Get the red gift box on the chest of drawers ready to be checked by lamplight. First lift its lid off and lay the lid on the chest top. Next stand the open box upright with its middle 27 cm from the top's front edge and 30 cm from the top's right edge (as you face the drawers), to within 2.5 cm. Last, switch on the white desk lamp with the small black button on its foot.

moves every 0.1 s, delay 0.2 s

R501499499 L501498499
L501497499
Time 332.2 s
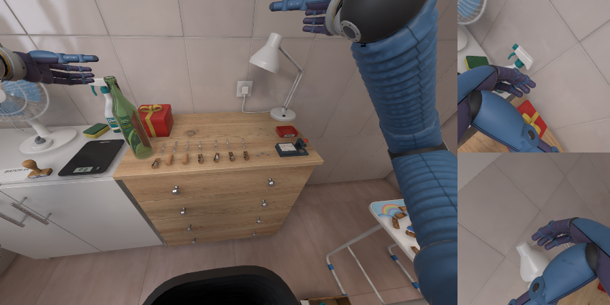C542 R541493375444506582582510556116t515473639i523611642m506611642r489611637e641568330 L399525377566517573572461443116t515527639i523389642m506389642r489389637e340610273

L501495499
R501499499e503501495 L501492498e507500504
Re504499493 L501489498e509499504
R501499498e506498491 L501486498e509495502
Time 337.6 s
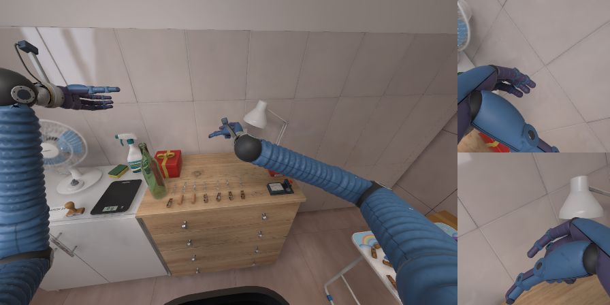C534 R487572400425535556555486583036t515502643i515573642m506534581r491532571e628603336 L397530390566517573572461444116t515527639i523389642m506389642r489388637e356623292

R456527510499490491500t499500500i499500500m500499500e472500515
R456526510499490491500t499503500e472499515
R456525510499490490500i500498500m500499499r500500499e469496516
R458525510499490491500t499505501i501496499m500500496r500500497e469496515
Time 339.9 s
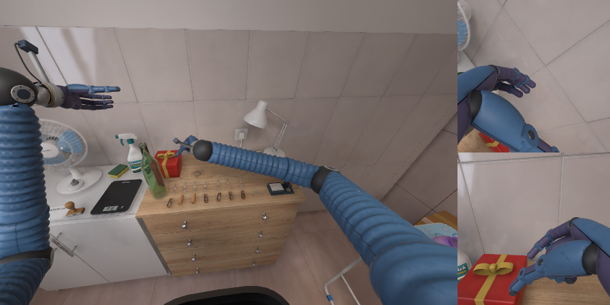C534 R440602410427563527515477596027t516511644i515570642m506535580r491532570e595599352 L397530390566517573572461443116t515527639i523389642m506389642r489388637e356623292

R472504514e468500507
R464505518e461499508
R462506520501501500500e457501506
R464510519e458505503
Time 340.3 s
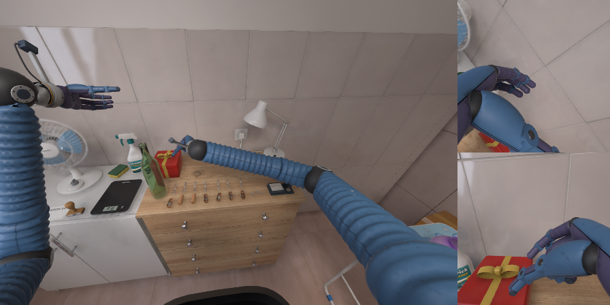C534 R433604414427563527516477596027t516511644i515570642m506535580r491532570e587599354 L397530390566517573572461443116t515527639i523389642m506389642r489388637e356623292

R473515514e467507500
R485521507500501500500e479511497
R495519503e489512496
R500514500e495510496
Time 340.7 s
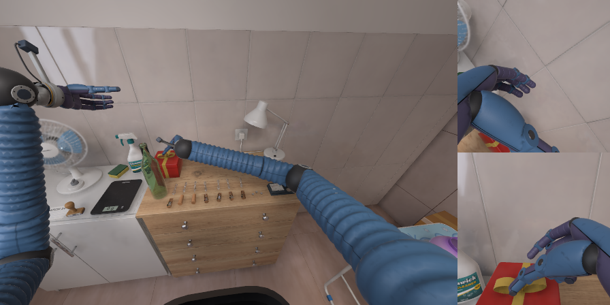C534 R418609422428563528516477596027t516511644i515570642m506535580r491532570e572600356 L397530390566517573572460443116t515527639i523389642m506389642r489388637e357623292

R501507499e497506498
Re497503499
hold
R501498499
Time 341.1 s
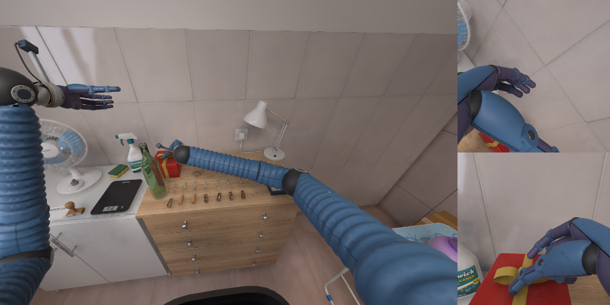C534 R416616423428563528517477596027t516511644i515570642m506535580r491532570e570604354 L397530390566517573572461443116t515527639i523389642m506389642r489388637e356623293

Ri500499500
Rt499505500i500496500
Ri500495500
Rt499505500i500495500
Rt499505500i500495500
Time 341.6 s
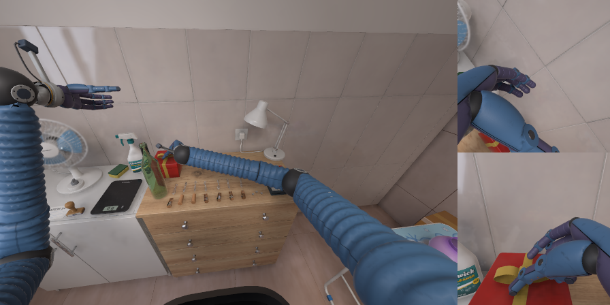C534 R416616423428563528517477596026t516511644i515569642m506535580r491532570e569604354 L397530390566517573572461443116t515527639i523389642m506389642r489388637e356623293

Rt499505500i500495500
Rt499505500i500495500
Rt499505500i500495500
Rt499505500i500495500
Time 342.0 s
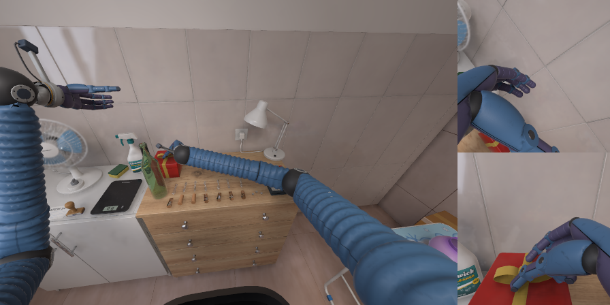C534 R416616423428563528517477596017t516516644i515563642m506535580r491532570e569604354 L397530390566517573572461443116t515527639i523389642m506389642r489388637e356623293

Rt499505500i500495500
Rt499505500i500495500
Rt499505500i500494500
Rt499505500i500494500
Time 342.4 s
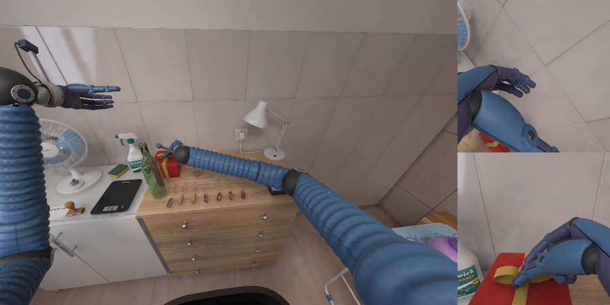C534 R416616423428563528517477596011t516520645i515557642m506535580r491532570e569604354 L397530390566517573572461443116t515527639i523389642m506389642r489388637e356623293

Rt499501500i500498499
Rt499505500i501495497m501499500r500500499
Rt499510500i501492496m501500496r500500496
R501497499t500511500i501491496
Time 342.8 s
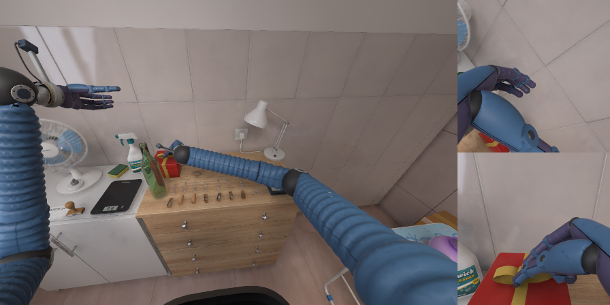C534 R416616423428563528517477596007t516522645i515554643m506535580r491532570e569604354 L397530390566517573572461443116t515527639i523389642m506389642r489388637e356623293

R501492499t499511500m500500496r500500496
R501486499i501491497m500500496r500501496
R501479499t499506500i501494498m500500496e497490504
R501475499t499504500i500496499m500500496r500501497e497487505
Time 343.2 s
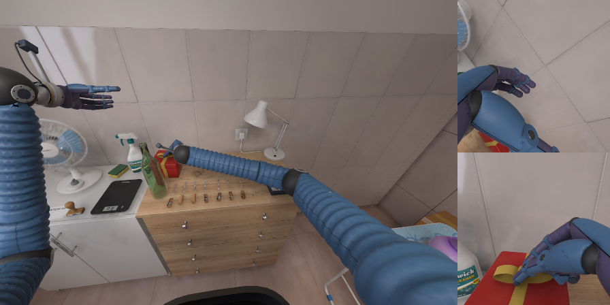C534 R416615423428563528517477596005t516524644i515552642m506536578r491532566e569604354 L397530390566517573572461443116t515527639i523389642m506389642r489388637e356623293

R501475499r500501498e497488505
R501481499m500500496e497491504
R502488499e497495502
Re498498500
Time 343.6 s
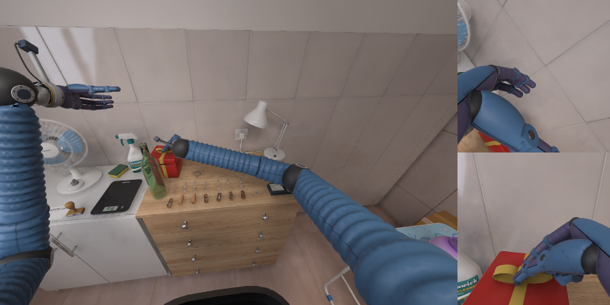C534 R416607423428563528517477596006t516524644i515553642m506536576r491533562e569599356 L397530390566517573572461443116t515527639i523389642m506389642r489388637e356623293

hold
R501499499m501499497r500500501
hold
hold
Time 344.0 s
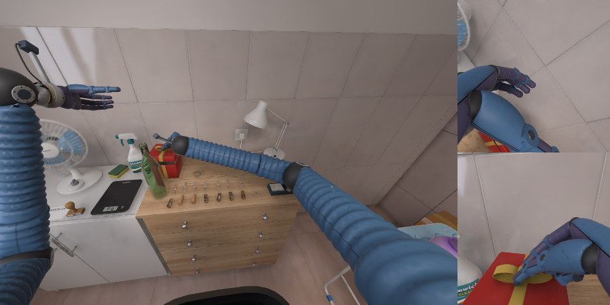C534 R416604423428563528517477596006t516524644i515554643m506537574r491534561e569598357 L397530390566517573572461443116t515527639i523389642m506389642r489388637e356623292

R512498501
R525499503e520501499
R538500506e532501497
R546500507500500501500e539501495
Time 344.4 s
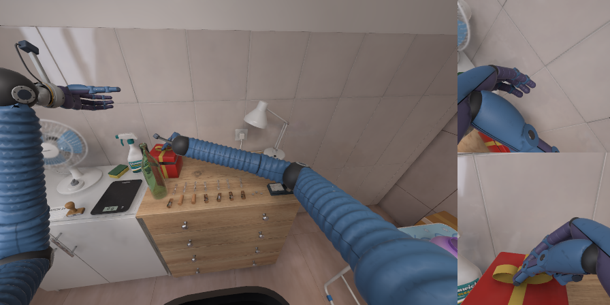C534 R418605423428563528517477596006t516524644i515553642m507536574r491534562e571598357 L397530390566517573572460443116t515527639i523389642m506389642r489388637e357623292

R552500508e544499493
R553502508e545499491
R551506508e542501489
R547513507e538505487
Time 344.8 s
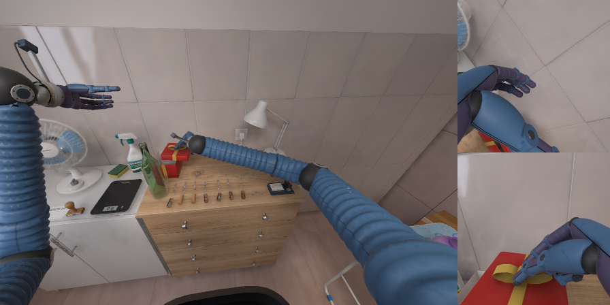C534 R436605426427563529518477596006t516524644i515553643m507536574r491534562e588597354 L397530390566517573572461443116t515527639i523389642m506389642r489388637e356623293

R537522506e529510486
R527529504e519514487 L501498499
R516533502e510517489
R508534500e503519491
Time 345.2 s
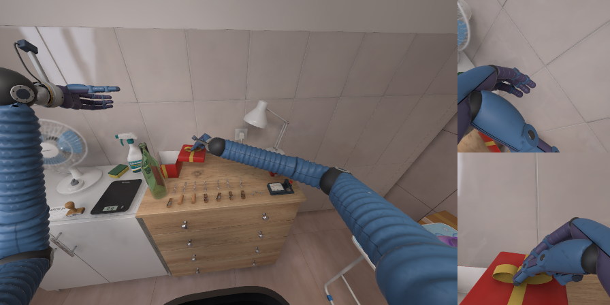C534 R455611430427563529518477596005t516524644i515553642m507536574r491534562e604599349 L397530390566517573572461443116t515527639i523389642m506389642r489388637e356623292

R504532500
R502528500
R501523499
R501515499
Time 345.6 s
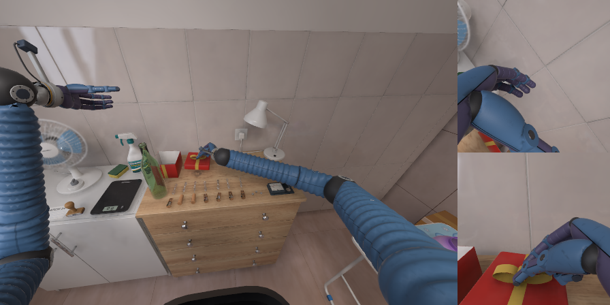C534 R459626431427563528517477596006t516524644i515553643m507536573r491534562e607606345 L397530390566517573572461443116t515527639i523389642m506389642r489388637e356623292

R501508499
Re498499501
hold
Rt498504500
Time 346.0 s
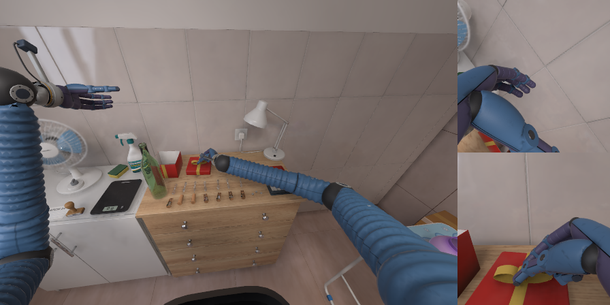C534 R459634431427563528517477596006t516524644i515553642m507536573r491534562e606612342 L397530390566517573572461443116t515527639i523389642m506389642r489388637e356623292

hold
L502498499
Rt499502500i501497499m500499499
Rt501500500i500499500m500500499
R501498499t500499500i500501500m500500499
hold
Rt499499500i500501500
Rt499498500i500501500
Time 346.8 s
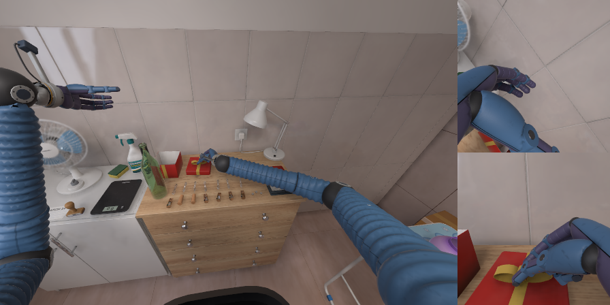C534 R459634431427563528518477596008t517523645i515555643m506536574r491534562e606611343 L397530390566517573572461443116t515527639i523389642m506389642r489388637e356623292

Rt499494500i500505500m501500500
Rt498491500i500511500m500500502r500499504
Rt498490499i500512499m500500503r500498506
Rt498494499m500500503r500498506
Rt498498500m500500503r500499504
hold
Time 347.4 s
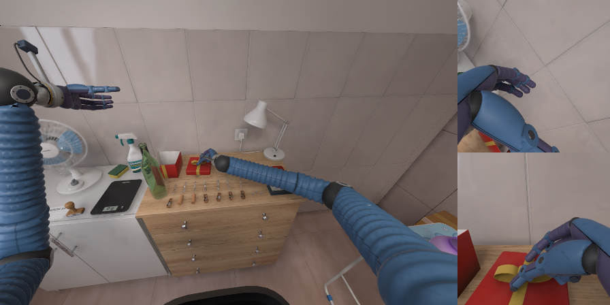C534 R459634431427563528518477596021t517514644i515566643m506536575r491532566e606611343 L397530390566517573572461443116t515527639i523389642m506389642r489388637e356623292

Rt499501500
Rt499501500m500500502
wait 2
R501494499
R501488499
R501480499
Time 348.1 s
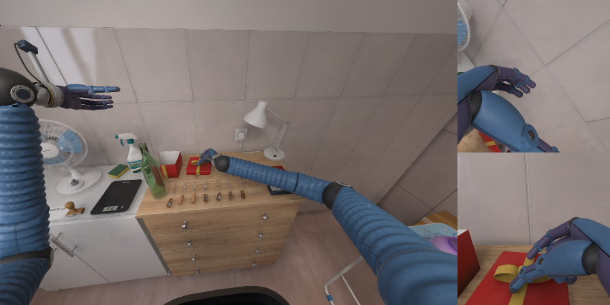C534 R459634431427563528518477596024t516513644i515569642m506536578r491531570e606611343 L397530390566517573572461443116t515527639i523389642m506389642r489388637e356623292

R502472499e501485507
R502467499e501481509
R501465499
R501469499
